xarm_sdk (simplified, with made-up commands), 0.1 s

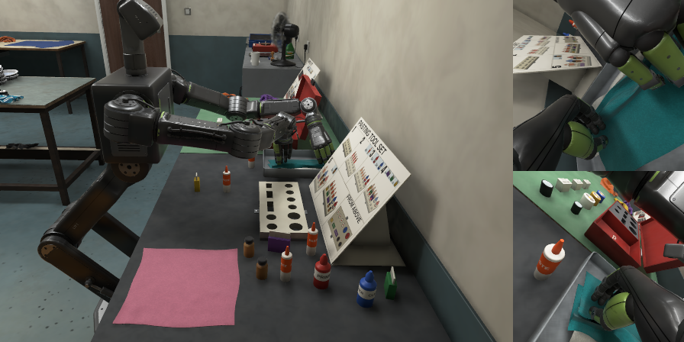R 490 172 26, 6 0 -100, 1 100 0, 8, tips 15 35 124, 21 58 125, 4 58 125, -12 59 122, -27 61 109. L 661 173 29, 34 1 -94, 1 100 1, 8, tips 15 -35 124, 21 -58 125, 4 -58 125, -12 -58 122, -28 -61 109. Base. Camera 367 -1126 620, 2 90 -44, 100 -2 2
right.set_servo_cartesian([489.7, 172.1, 25.6, -180.0, 3.2, 179.5])
right.set_gripper_position(67)
right.move_thumb(14.8, 35.3, 124.2)
right.move_index(20.9, 57.7, 125.0)
right.move_middle(4.2, 58.0, 124.9)
right.move_ring(-12.5, 59.2, 121.7)
right.move_little(-27.1, 60.9, 109.2)
left.set_servo_cartesian([660.5, 172.6, 29.0, 179.4, 20.1, 179.4])
left.set_gripper_position(71)
left.move_thumb(14.6, -35.2, 124.3)
left.move_index(21.0, -58.2, 125.2)
left.move_middle(3.8, -58.3, 125.3)
left.move_ring(-12.4, -58.4, 122.1)
left.move_little(-27.7, -61.0, 109.3)
base.move(0.0, 0.0, 0.0)

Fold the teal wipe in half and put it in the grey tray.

right.set_servo_cartesian([488.7, 169.1, 23.3, -180.0, 3.2, 179.6])
right.set_gripper_position(70)
right.move_thumb(14.6, 35.0, 124.3)
right.move_index(20.9, 57.9, 125.0)
right.move_middle(4.2, 58.2, 125.0)
right.move_ring(-12.5, 59.1, 121.7)
right.move_little(-27.0, 60.9, 109.2)
left.set_servo_cartesian([659.8, 169.4, 27.5, 179.4, 20.1, 179.4])
left.move_thumb(14.6, -35.0, 124.3)
left.move_index(21.0, -58.3, 125.2)
left.move_middle(3.9, -58.5, 125.4)
left.move_little(-27.6, -61.1, 109.3)
base.move(0.1, 0.0, 0.0)
